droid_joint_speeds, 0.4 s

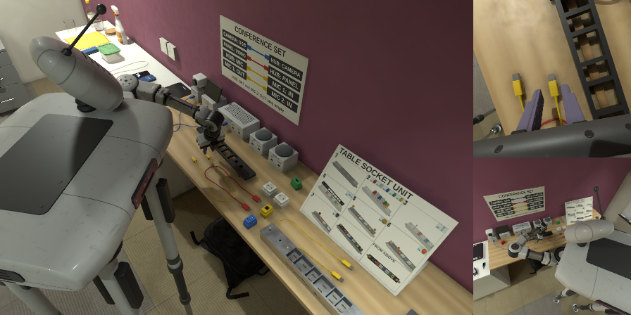R joints -24 108 93 130 -90 -92 -142, 582 -192 55, 27 22 -94, 62 -79 0, 28. Torso joints 553. Base. Camera -460 -492 1007, 72 12 -68, 16 -99 0

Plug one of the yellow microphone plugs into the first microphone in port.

[0.05, -0.11, 0.19, 0.00, 0.19, 0.07, -0.07, 0.75, 0.002, 0.000, 0.000, 0.000]
